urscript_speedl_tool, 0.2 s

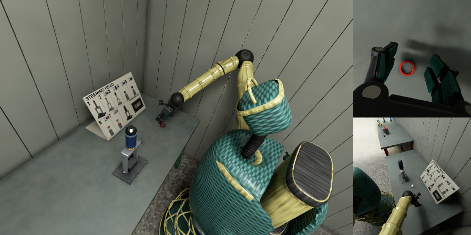R 46 820 914, -31 93 21, 56 0 83, 65. Camera 887, 12 65 75, 98 -18 0

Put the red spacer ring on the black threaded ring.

speedl(in_tool([-0.036, -0.002, 0.039, 0.02, 0.00, 0.01]), a=5)
rq_move(119)
